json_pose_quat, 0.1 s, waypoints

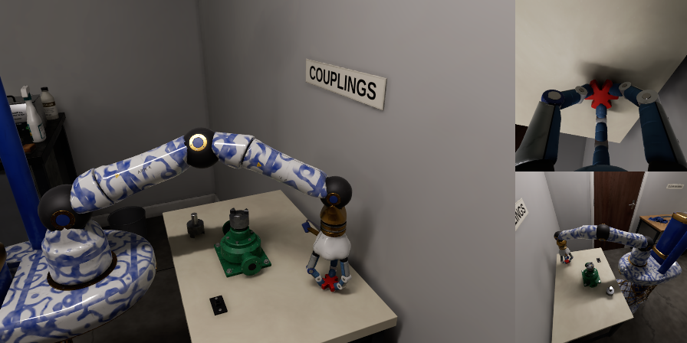R 647 -183 843, 0 0 -100, 98 -19 0, 27, tips 0 -21 146, 19 10 146, -18 11 147. Base. Camera 268 -832 1482, 27 87 -41, 95 -31 -3
{"arm": {"position": [0.647, -0.183, 0.843], "rotation": [0.000, -0.772, -0.636, 0.002], "gripper": 0.027, "thumb": [0.000, -0.021, 0.146], "index": [0.019, 0.010, 0.146], "middle": [-0.018, 0.011, 0.147]}, "base": [0.000, 0.000, 0.000]}

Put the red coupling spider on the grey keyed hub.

{"arm": {"position": [0.646, -0.182, 0.853], "rotation": [-0.005, -0.771, -0.637, 0.004], "gripper": 0.011, "thumb": [0.000, -0.009, 0.141], "index": [0.004, 0.002, 0.138], "middle": [-0.001, 0.000, 0.138]}, "base": [0.001, 0.001, 0.000]}
